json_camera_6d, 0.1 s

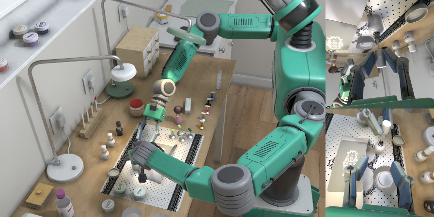R -68 119 1488, -33 92 -20, -90 -25 35, 45. L -103 171 1419, -24 10 97, -93 26 -26, 19. Base. Camera 1121, -4 -77 -64
{"right": {"position": [-0.068, 0.119, 1.488], "rotation": [-0.277, -0.295, -0.915, -0.902, -0.250, 0.353], "gripper": 0.045}, "left": {"position": [-0.103, 0.171, 1.419], "rotation": [0.280, 0.960, -0.031, -0.930, 0.263, -0.257], "gripper": 0.019}, "base": [0.000, 0.000, 0.000]}

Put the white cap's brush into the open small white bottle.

{"right": {"position": [-0.068, 0.119, 1.488], "rotation": [-0.276, -0.294, -0.915, -0.902, -0.250, 0.353], "gripper": 0.045}, "left": {"position": [-0.103, 0.179, 1.426], "rotation": [0.279, 0.960, -0.031, -0.930, 0.263, -0.257], "gripper": 0.000}, "base": [0.000, 0.000, 0.000]}
